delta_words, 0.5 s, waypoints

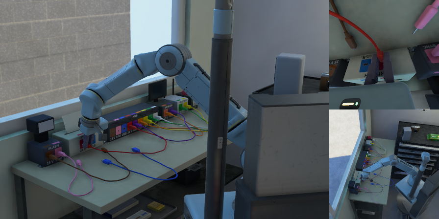R -277 609 1536, -20 97 16, -62 0 -79, 11. Base. Camera 651, 0 29 96, 100 -1 0

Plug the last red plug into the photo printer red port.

R left 9 up 1 away 9 tipaway 0 close 11 B500500500
